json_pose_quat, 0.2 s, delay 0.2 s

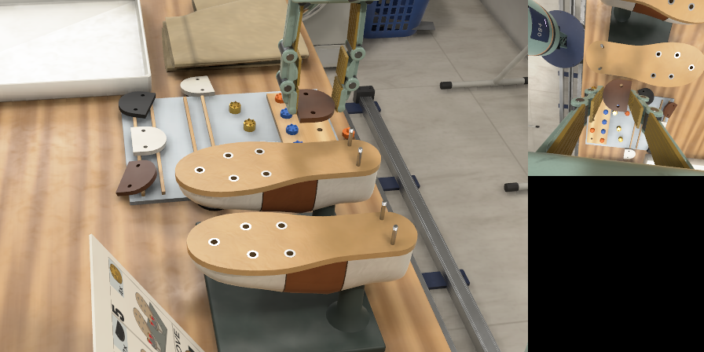R 525 -178 1084, 2 -3 -100, 100 0 2, 56. Base. Camera 818 810 1737, -17 -77 -62, -98 18 5
{"arm": {"position": [0.525, -0.178, 1.084], "rotation": [0.016, 0.708, 0.706, -0.002], "gripper": 0.056}, "base": [0.000, 0.000, 0.000]}

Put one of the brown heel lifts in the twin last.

{"arm": {"position": [0.480, -0.112, 1.095], "rotation": [0.000, 0.708, 0.707, 0.000], "gripper": 0.046}}
